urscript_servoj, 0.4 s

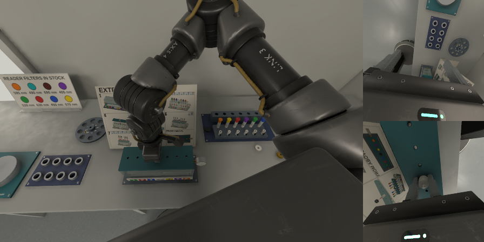R joints 109 -2 -111 124 -62 4 143, 354 -23 143, 0 0 -100, -94 34 0, 23. L joints 156 49 -139 112 -83 38 -155, 420 420 380, -1 0 -100, 92 -39 0, 110. Torso joints 778. Base. Head -21 52. Camera 120 -27 627, 57 -22 -79, -36 -93 0
servoj([1.9049, -0.0353, -1.9403, 2.1656, -1.0735, 0.0749, 2.5000]) # right
rq_move(201) # right
servoj([2.7147, 0.8526, -2.4224, 1.9601, -1.4483, 0.6591, -2.7042]) # left
rq_move(0) # left
set_torso([0.778])
set_base([0.000, 0.000, 0.0000])
set_head([-0.3703, 0.9065])

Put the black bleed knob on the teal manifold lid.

servoj([1.9121, -0.0332, -1.9345, 2.1677, -1.0745, 0.0819, 2.5017]) # right
rq_move(162) # right
set_base([0.000, 0.000, -0.0004])
set_head([-0.3686, 0.9058])
